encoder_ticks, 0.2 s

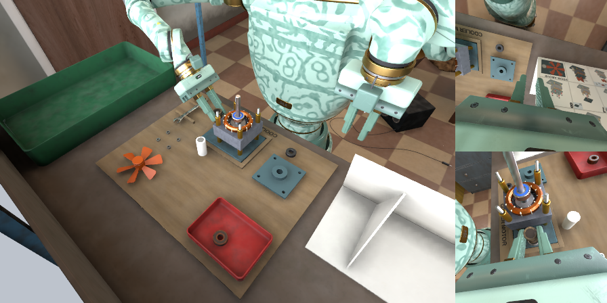R joints 95 57 -94 132 -98 48 -35, 396 -71 893, 1 71 -70, 100 0 1, 23. L joints 150 65 -114 137 151 -110 103, 354 260 1010, 1 0 -100, -1 100 0, 21. Torso joints 226. Base. Camera 777 320 1375, -47 -44 -76, -66 75 -3
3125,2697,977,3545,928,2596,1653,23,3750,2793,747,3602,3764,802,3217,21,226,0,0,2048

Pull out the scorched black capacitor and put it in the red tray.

3148,2695,997,3541,957,2622,1645,0,3750,2793,747,3602,3764,802,3217,21,226,0,0,2048
